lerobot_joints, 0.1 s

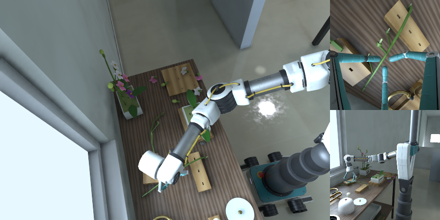R joints 65 13 -68 66 69 -101 -61, 630 -66 47, -20 0 -98, -33 94 7, 25, tips 0 -19 168, 16 10 167, -16 9 167. Torso joints 403. Base. Camera 599 138 1079, 1 -48 -88, -98 18 -10
{"j1.pos": 65.3, "j2.pos": 13.2, "j3.pos": -67.7, "j4.pos": 66.4, "j5.pos": 69.2, "j6.pos": -101.4, "j7.pos": -61.3, "grip.pos": 14, "thumb_x.pos": 0.0, "thumb_y.pos": -19.4, "thumb_z.pos": 167.8, "index_x.pos": 16.4, "index_y.pos": 9.8, "index_z.pos": 167.4, "middle_x.pos": -16.2, "middle_y.pos": 9.3, "middle_z.pos": 167.2, "t1.pos": 402.7, "forward.pos": 0.0, "left.pos": 0.0, "turn_left.pos": 0.0}

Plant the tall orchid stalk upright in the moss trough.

{"j1.pos": 64.3, "j2.pos": 13.7, "j3.pos": -67.9, "j4.pos": 67.0, "j5.pos": 68.8, "j6.pos": -100.7, "j7.pos": -61.2, "grip.pos": 15, "thumb_x.pos": 0.0, "thumb_y.pos": -19.2, "thumb_z.pos": 167.1, "index_x.pos": 16.4, "index_y.pos": 9.6, "index_z.pos": 167.0, "middle_x.pos": -15.9, "middle_y.pos": 9.3, "middle_z.pos": 166.9, "t1.pos": 402.7, "forward.pos": 0.0, "left.pos": 0.0, "turn_left.pos": 0.0}
